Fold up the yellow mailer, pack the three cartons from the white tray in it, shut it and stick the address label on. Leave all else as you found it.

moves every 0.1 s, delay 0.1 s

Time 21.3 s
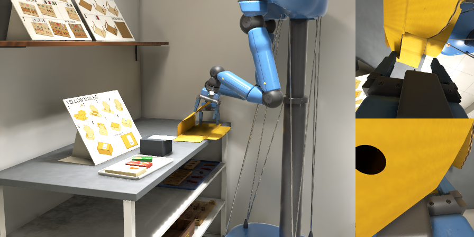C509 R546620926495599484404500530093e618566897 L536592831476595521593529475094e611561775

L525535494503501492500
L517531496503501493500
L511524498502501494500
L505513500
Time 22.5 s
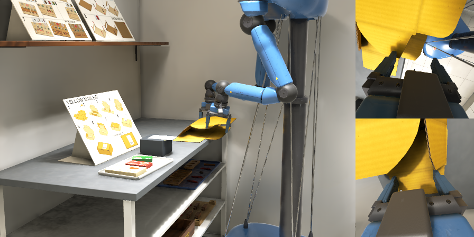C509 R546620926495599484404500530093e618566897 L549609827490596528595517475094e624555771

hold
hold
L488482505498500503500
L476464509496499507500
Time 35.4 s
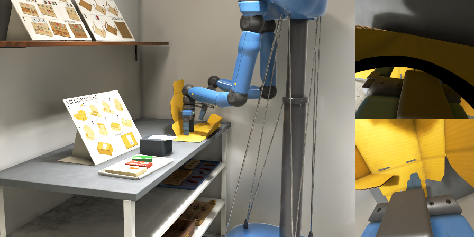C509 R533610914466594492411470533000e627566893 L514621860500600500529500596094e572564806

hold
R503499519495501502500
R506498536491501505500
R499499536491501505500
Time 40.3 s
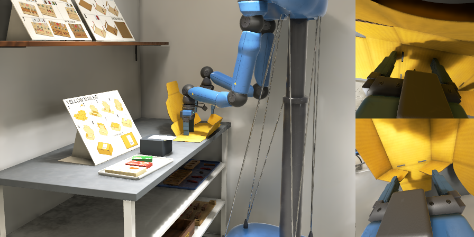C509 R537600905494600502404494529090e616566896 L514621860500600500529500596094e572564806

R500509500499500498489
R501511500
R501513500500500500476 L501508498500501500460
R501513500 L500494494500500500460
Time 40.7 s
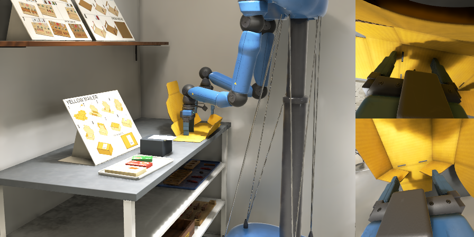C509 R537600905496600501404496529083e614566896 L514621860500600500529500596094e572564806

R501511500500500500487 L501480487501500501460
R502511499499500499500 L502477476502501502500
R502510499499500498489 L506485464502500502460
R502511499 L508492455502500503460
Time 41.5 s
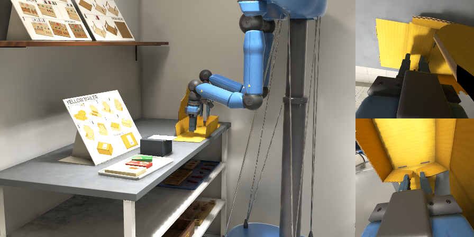C509 R538604905498600501404498529028e616566896 L519612833494600506529496596018e591566790

R502509500498500495500 L527499473501500502500
R502509500498500497500 L537501481501500503500
L543501487501499503500
L537501497502499502500
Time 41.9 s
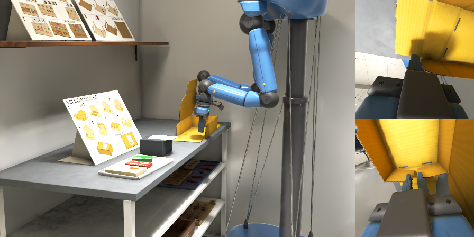C509 R538605905503600499404503529018e613566896 L531611819490599509529495595000e610562783

L525502509
L516503521501500501500
L510503526501500502500
L504502518
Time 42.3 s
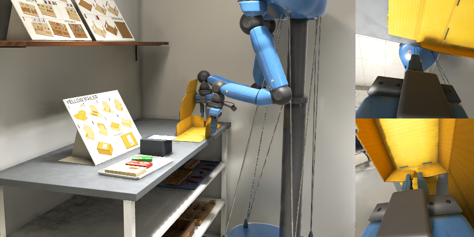C509 R539605905503600499404503529018e613566896 L544612822486599511529494596000e617557771

hold
hold
hold
hold
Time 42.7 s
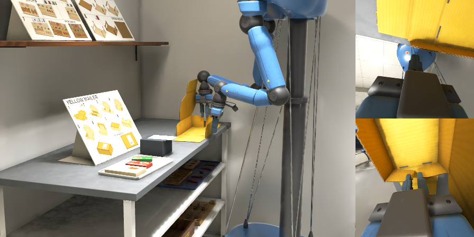C509 R538605905503600499404503529018e613566896 L545612827485598511529493596000e614558768

hold
L500500499
L500500498
hold
hold
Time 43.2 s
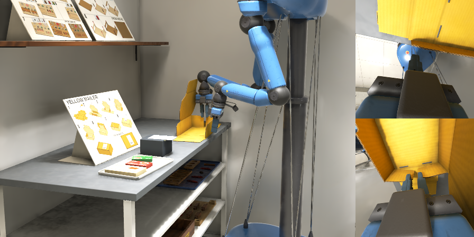C509 R539605905503600499404503529018e613566896 L546612826485598511529493596000e615558768

L498500502
L489501508
L479503513499500500500
L472504514498500500500
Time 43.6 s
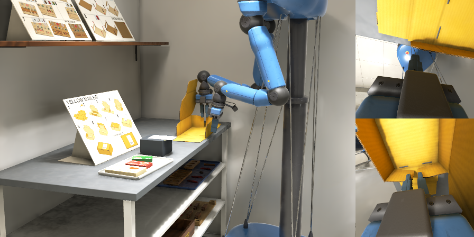C509 R539605905503600499404503529018e613566896 L544612827485598511529493596000e613559770

L469504513498500500500
L472503518498500500500
L477502525498500498500
L485501531499500497500
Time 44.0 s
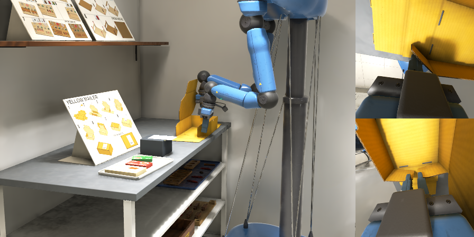C509 R539605905503600499404503529018e613566896 L532614834485599508529496596000e602564780

L493500533499500496500
L503500533499501495500
L511500532499501495500
L515501524499500496500
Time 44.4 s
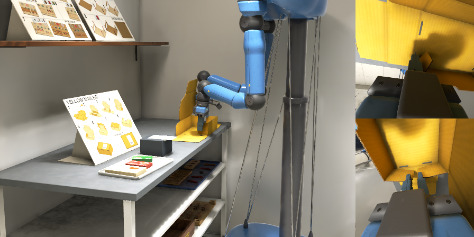C509 R539605905503600499404503529018e613566896 L529614848491599506529496596000e590566788

L515501515
L510501507
hold
hold
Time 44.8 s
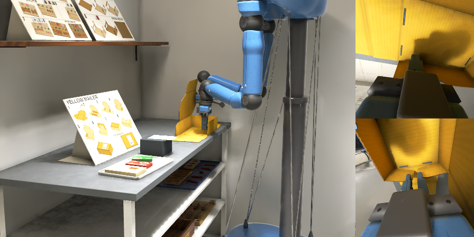C509 R539605905503600499404503529018e613566896 L535614855494600505529497596000e588566790

L495500501
L477499505
L459498508
L457498504
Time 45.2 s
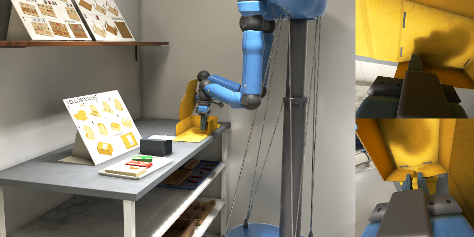C509 R539605905503600499404503529018e613566896 L531614856494600506529496596000e586566793

L464497496501500501500
L473496480506499503500
L480494466512497506500
L484494458516496508500
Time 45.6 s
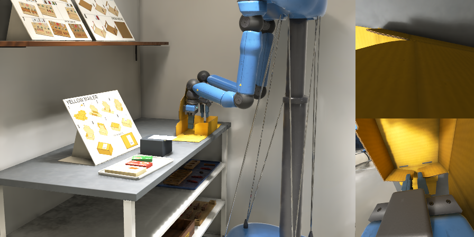C509 R539606905503600499404503529018e613566896 L515613853493599510528493596000e580566797

L484494457517496509500
L482494462516496509500
L479495471515497508500
L470496486515497508500
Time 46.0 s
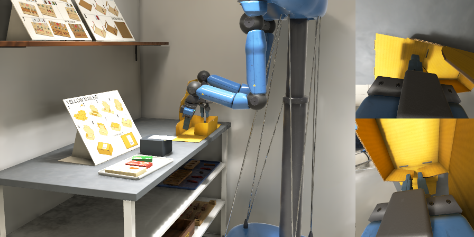C509 R539605905503600499404503529018e613566896 L508609835480592533525472593000e595566790

L461496500515496508500
L456495507514496507500
L458496512512497506500
L479498521512497504500
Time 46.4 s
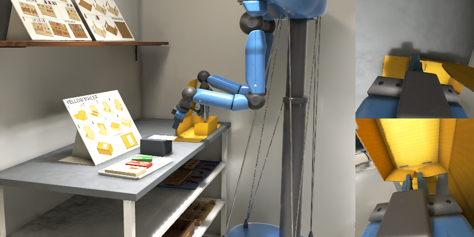C509 R539605905503600499404503529018e613566896 L493607833468579552525454585000e590566793

L504501526511497503500
L524503513505498502500
L534503498498499501500
L535505497491501501500
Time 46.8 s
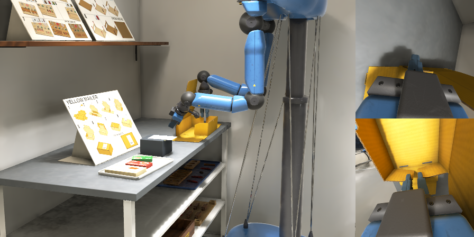C509 R539606905503600499404503529018e613566896 L492607840462570561524444579000e593566792

L533508504485502500500
L528509512483503498500
L523509517483503498500
L518509521483502499500
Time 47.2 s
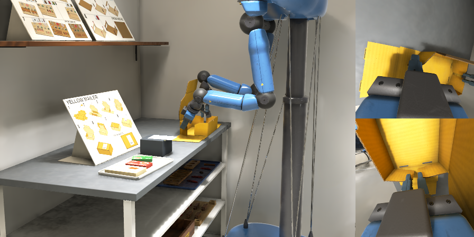C509 R539605905503600499404503529018e613566896 L505609840462578550526457587000e603564787

L515509525484502499500
L512508530488501501500
L507507533492500503500
L500506531496500503500
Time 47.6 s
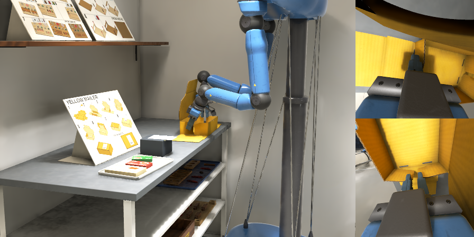C509 R539605905503600499404503529018e613566896 L513613850464588530528480594000e596565784

L494503525499500502500
L494502514
L497501505
hold
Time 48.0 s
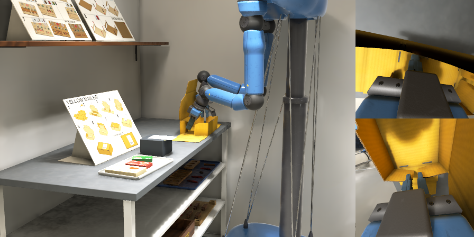C509 R539605905503600499404503529018e613566896 L513615862460588524528487595000e589566789

hold
hold
L516496495
L531491490
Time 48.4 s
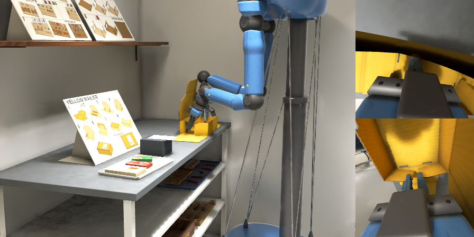C509 R539605905503600499404503529018e613566896 L513615863460588525529486595000e589566789

L527480491
L514470495
L505465496
L499467493499500499500
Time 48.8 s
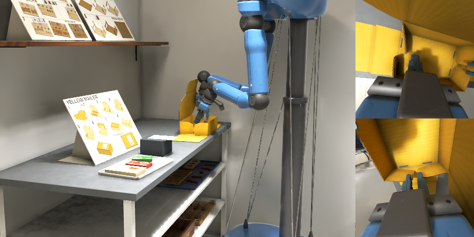C509 R539605905503600499404503529018e613566896 L524604859460588525529486595000e594565781

L493479480497501496500
L489492467496501493500
L486500457494500491500
L484505452493500490500
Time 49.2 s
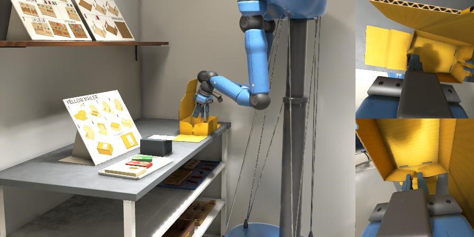C509 R539605905503600499404503529018e613566896 L521596848467592522529488595000e596565782

L483512451493501490500
L483519452492501490500
L484522453492501490500
L484522454492500490500
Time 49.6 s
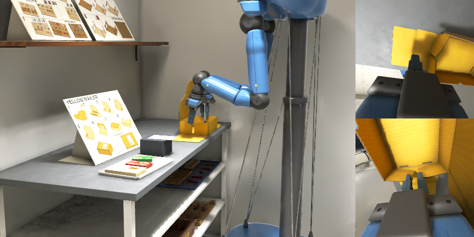C509 R539605905503600499404503529018e613566896 L514602826482598512529494596000e596565788

L485523456492500490500
L486524461493501491500
L491525475495501494500
L496524489497500497500
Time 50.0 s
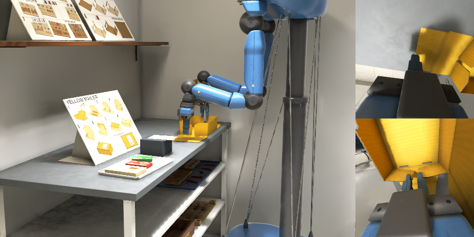C509 R539605905503600499404503529018e613566896 L509612808495600503529498596000e589566792

L498516497
hold
hold
L499500500
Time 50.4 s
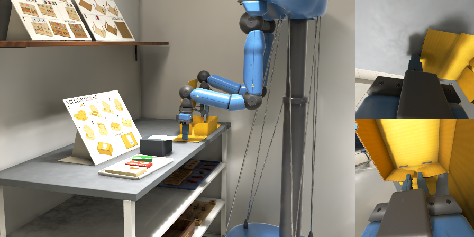C509 R539605905503600499404503529018e613566896 L508617807497600501529500596000e588566793

L498501500
L497505501
L496509502
L496510502500501500500
L497508502
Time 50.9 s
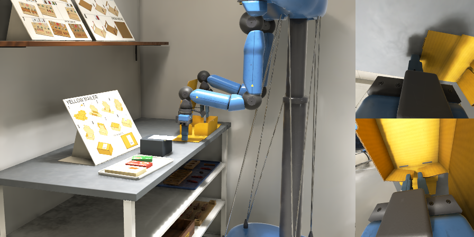C509 R539605905503600499404503529018e613566896 L507619807497600501529500596000e588566793

L499505505
L500501508
L500496506502500499500
L500491503503500499500
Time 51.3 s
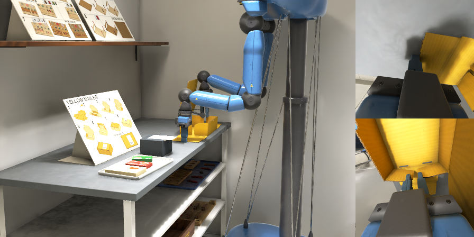C509 R539605905503600499404503529018e613566896 L507621809497600501530500595000e587566793

L500487504504500499500
L501486505505500498500
L500491505
L500497503
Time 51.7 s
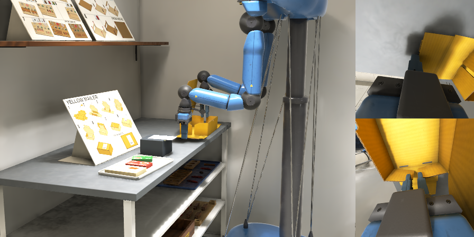C509 R539605905503600499404503529018e613566896 L507616809498600506530494595000e586566793

hold
hold
L501492507504500499500
L502484511507500498500
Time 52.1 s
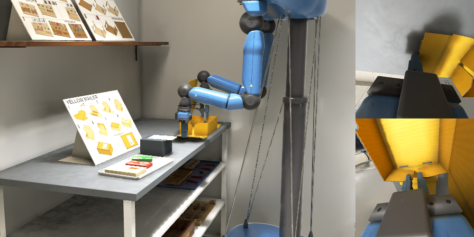C509 R539605905503600499404503529018e613566896 L507615810499600507530494595000e586566793

L503482514508500498500
L503485516507500498500
L502491511
L500498506502500499500
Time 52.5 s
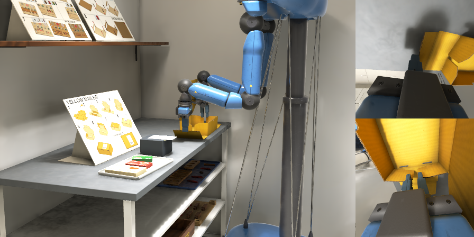C509 R539605905503600499404503529018e613566896 L509608814501599516529484594000e585566793

L499501503
hold
L498502500500500500500
L496508493497500501500
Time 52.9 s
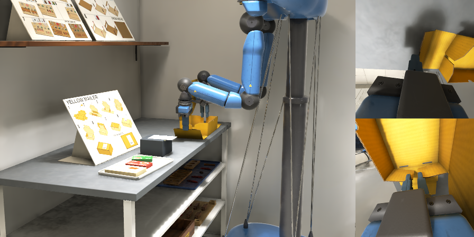C509 R539605905503600499404503529018e613566896 L509607815502598518529483594000e585566793

L494514486494500502500
L494518485493500502500
L495520486493500502500
L496520489493500503500
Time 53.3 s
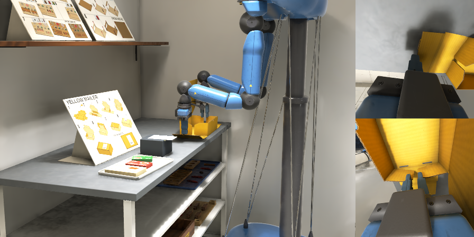C509 R539605905503600499404503529018e613566896 L508611811500599512530489595000e585566793

L498518495493500502500
L501505507498500500500
L503490517505500499510
L505481519508500498500
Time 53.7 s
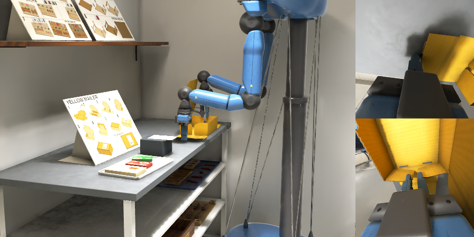C509 R539605905503600499404503529018e613566896 L507618809498600503530498595000e586566793

L506479521510500497530
L506480523513500497500
R501508500499500499500 L505482523515499497540
R501509501 L502486520515498500540
